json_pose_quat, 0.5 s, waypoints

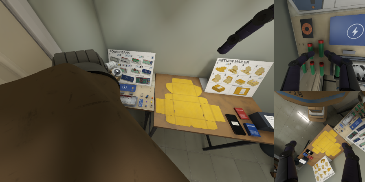R 278 58 600, 0 0 -100, 0 100 0, 126, tips 0 -74 146, 0 74 147. L 118 630 53, -15 11 -98, 77 -61 -19, 26, tips 0 21 146, 0 -21 147. Base. Head 60 52. Camera 50 68 684, 30 53 -79, 87 -50 0
{"right": {"position": [0.278, 0.058, 0.600], "rotation": [0.000, 0.000, 1.000, 0.000], "gripper": 0.126, "thumb": [0.000, -0.074, 0.146], "index": [0.000, 0.074, 0.147]}, "left": {"position": [0.118, 0.630, 0.053], "rotation": [0.084, -0.895, -0.436, 0.042], "gripper": 0.026, "thumb": [0.000, 0.021, 0.146], "index": [0.000, -0.021, 0.147]}, "base": [0.000, 0.000, 0.000], "head": [1.047, 0.916]}

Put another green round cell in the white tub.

{"left": {"position": [0.116, 0.629, 0.019], "rotation": [0.085, -0.900, -0.425, 0.039], "gripper": 0.027, "thumb": [0.000, 0.022, 0.145]}}
